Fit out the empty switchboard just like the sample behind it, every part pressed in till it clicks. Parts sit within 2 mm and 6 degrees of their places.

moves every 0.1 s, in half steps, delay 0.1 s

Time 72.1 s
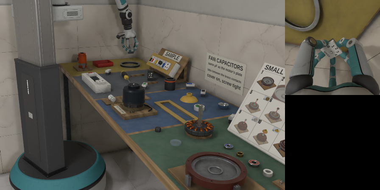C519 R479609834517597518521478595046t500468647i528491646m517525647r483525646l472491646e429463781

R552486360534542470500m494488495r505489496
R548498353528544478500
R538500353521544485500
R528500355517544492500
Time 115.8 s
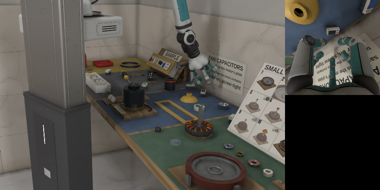C519 R579610638548585522578447534057t500464646i535489646m521529646r479529647l466489647e512463607

hold
R496500499
hold
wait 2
R500500502497500507500
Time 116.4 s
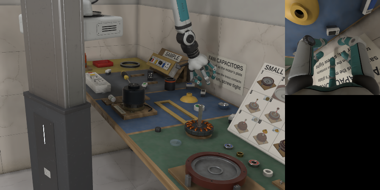C519 R578610638548585522578447534057t500464646i535489646m521529646r479529647l466489647e512463607

R501504506493498516500
R501514516486498530500
R503522522481500543500
R504526526478500548500
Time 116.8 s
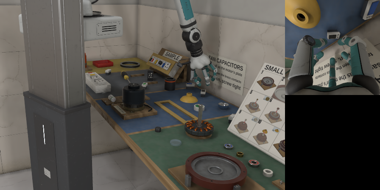C519 R578613641533593516585464538057t500464646i535489646m521529646r479529647l466489647e513465609

R503530524478498548500
R499528516481498537500
R498520509489500523500
R497510503
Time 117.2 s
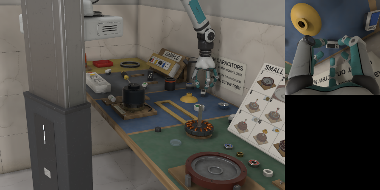C519 R578620645503600501591497542057t500464646i535489646m521529646r479529647l466489647e517479613

R498504500
R498500498500500500500
hold
hold
R500502498
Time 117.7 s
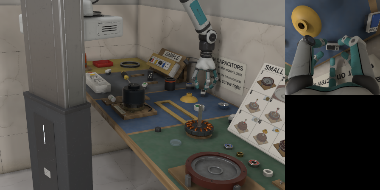C519 R578621645500600500591500542057t500464646i535489646m521529646r479529647l466489647e517482614

R500504498
R498510498
R498516498
R498520500
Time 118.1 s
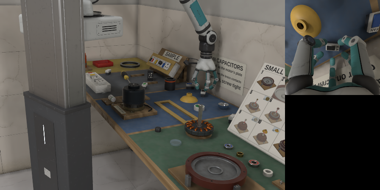C519 R578623645500600500591500542057t500464646i535489646m521529646r479529647l466489647e518483614

R500520500
R500514498
R500506498500502500500
hold
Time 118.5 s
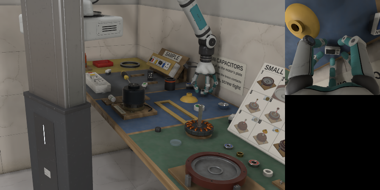C519 R578627645500600500591500542057t500464646i535489646m521529646r479529647l466489647e518487614

hold
R498498498
hold
Rt500501500i499500500r501498499l502501500
Rt500504500i496501500m498497500r503495499l505502500
Rr503495500
Rt500504500i496501500l505502500
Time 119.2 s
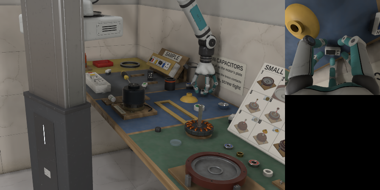C519 R578627645500600500591500541055t500465646i534489646m521529646r480528646l467489647e518487614

Rt500504500i496501500m498497500r503497500l505502500
Rt500504500i496501500m498497500r503496500l505502500
Rt500504500i496501500r503496500l505502500
Rt500504500i496501500m501501500r503496500l500500499
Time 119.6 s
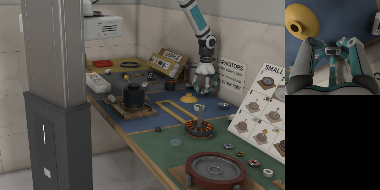C519 R578627645500600500591500541045t500470646i529491646m519526646r483524647l472491647e518487614

Rt500504500i496501500r503496500l500500499
Rt500504500i496501500m500501500r503496500
Rt500504500i496502500r503496500
Rt500504500i496502500r503496500
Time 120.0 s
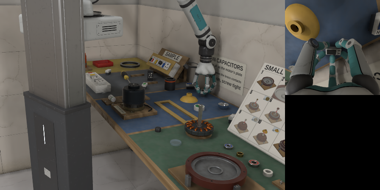C519 R578627645500600500591500541039t500475646i525492646m520527647r486519647l472491647e518487614

Rt500504500i496502500r503496500
Rt500504500i495501500r503496500
Rt500499500i495501500r501499500
Rt500499500i495501500
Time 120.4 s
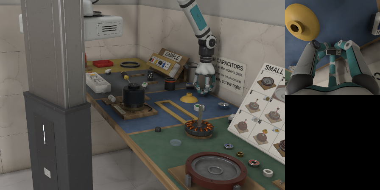C519 R578627645500600500591500541034t500478647i521494647m520527647r489516647l472491647e518487614

Rt500501500i499500500r502498499
Rt500505498i495502497m497495498r505493496l505502498
Rt500508496i491503494m494491496r508490494l510503496
Rt500510496i488504493m492489495r509487492l512504495
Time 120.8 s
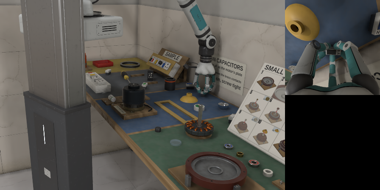C519 R578627645500600500591500541032t500479647i518494647m519526646r489515647l473491646e518487614

R498496498m492491496
R494480499503500495500t500508497
R488460503506502489500
R473434508510506481500i490505495
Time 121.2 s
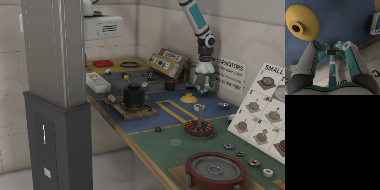C519 R577625645503600501591497541030t500480646i517493646m519525646r489515647l474491646e518485614

R460414513515508476500
R456422514517508476500
R456454514515508483500
R460478513514508487500
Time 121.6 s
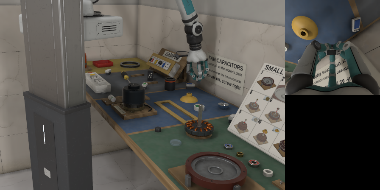C519 R569609649520597512591477534030t500480646i517493646m519525646r489515647l474491646e510464613

R462482514514508487500
R461480510514508487500
R459482509514508487500i491506495m492492496l511504495
R431490523525510482500
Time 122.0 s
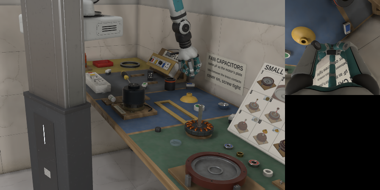C519 R561605652531593520590465525030t500480646i517493646m519525646r489515647l474491646e504456614

R398496538539514479500
R379500545540516487500
R380500542536514496500
R384500541530510506500
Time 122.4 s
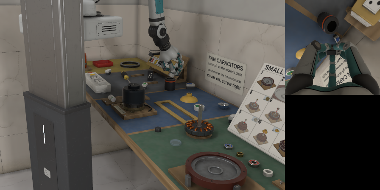C519 R539604660544582538587451504030t500481646i517494646m519525646r489515647l474491646e497453621

R385498543526508515500
R385498543521508520500
R386498543519506522500
R386498543517506523500
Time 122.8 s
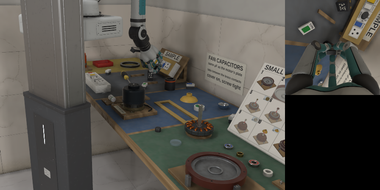C519 R513604671538578549592462490030t500481646i517494646m519525646r489515647l474491646e486453632

R386500541516504525500
R385498543514504526500
R386498543512504526500
R386498543510504528500
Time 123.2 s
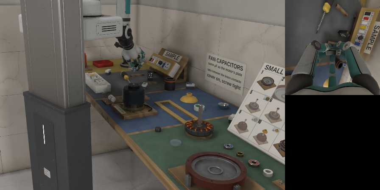C519 R487604681526578556597481482030t500481646i517494646m519525646r489515647l474491646e472453640

R386498543508504529500i492505495r510488492
R386498543502504528500
R387498545492504530500
R387496545480508529500
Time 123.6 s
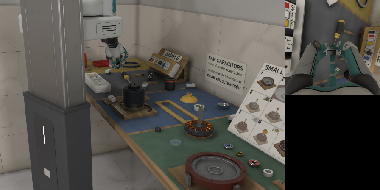C519 R461604691511581558598503478030t500481646i517494646m519525646r489515647l474491646e455452645

R391496544469510525500
R413496535469508519500
R445496522475506509500
R461496517479506507500
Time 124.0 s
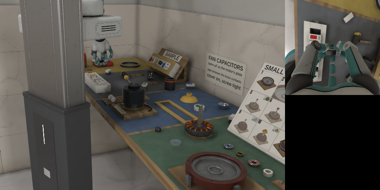C519 R440604699500592540594513470030t500481646i517494646m519525646r489515647l474491646e441449644

R458498515479506509500
R458500515479504507500i493506496m491492496
R451506521474506504500
R440516525465510499500
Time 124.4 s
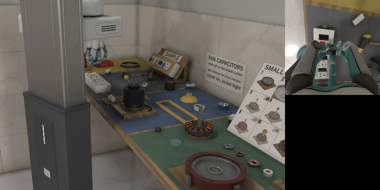C519 R430605703498597524592511463030t500481646i517494646m518526646r489515647l474491646e436451645

R451524521465508497500
R472528510475504499500
R490522502486502501500
R498512498494502499500
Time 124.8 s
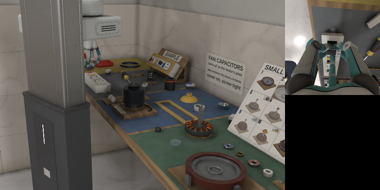C519 R421611707500600502591501457030t500481646i517494646m518526646r489515647l474491646e430461651

R500504498
R499500496
hold
hold
hold
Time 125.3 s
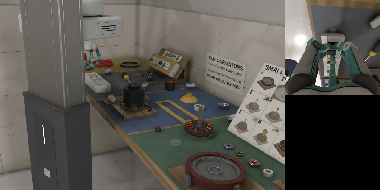C519 R421612707500600500590500457030t500481646i517494646m518526646r489515647l474491646e429463652

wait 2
R503498495t500507496i493505496m492491495r511488491l511505495
hold
R502496498
hold
R500498498
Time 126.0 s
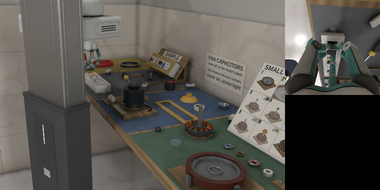C519 R422612706500600500590500457030t500481646i517494646m519526646r490515647l474492646e430463652

hold
R499502496
R497508497
R497514497
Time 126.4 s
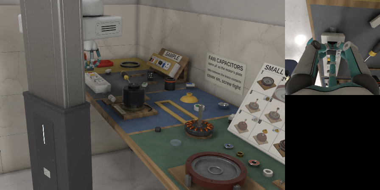C519 R422613706500600500590500457030t500481646i517494646m519526646r490515647l474492646e430463652

R499516496
R500512498500500500500
R500508498
hold
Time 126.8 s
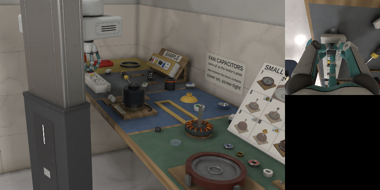C519 R421616706500600500590500457030t500481646i517494646m519526646r490515647l474492646e429466654

hold
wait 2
R500500498
R500502498m490491495r510487491
R502504498
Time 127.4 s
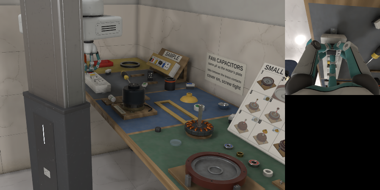C519 R421617706500600500590500457030t500481646i517494646m519526646r490515647l474492646e429467654

R502506498
R500506498
R500504498
R499502496
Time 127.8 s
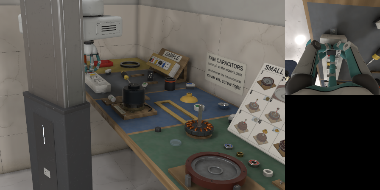C519 R421619706500600499590500457030t500481646i517494646m519526646r489515647l474492646e429468655

hold
hold
R500500498t500504498i496503498m494494497r507491495l507503497
Rt500501500i499501500m499499500r502498499l502501500
Rt500499500i501500500m500501500r500501500l499500500
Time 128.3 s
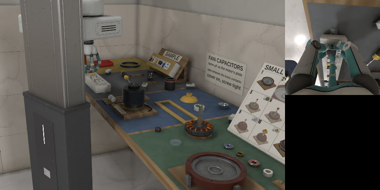C519 R421619706500600500590500457030t500481646i517494646m519526646r489515647l474492646e429468655

Rm500501500
R501500496t500499500m500501500r499501500
R501498496i501500500m500501500r499501500l499500500
R501496496t500496500i504499500m502503500r497504500l496499500
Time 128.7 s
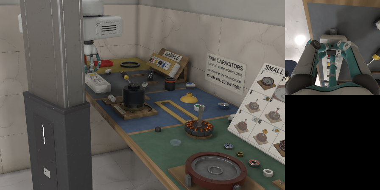C519 R421619706500600500590500457033t500479646i519493646m520527646r489516647l472491646e429468655

R501490496t500489500i512497500m505507500r493509500l491497500
R500480498502502500500t500486500i515496500m506509500r490514499l489496500
R500472500506504501500t500486500i515495500m507510500r490513500l488496500
R499470506513508503500t500488500i513496500m507510500r491512500l488496500
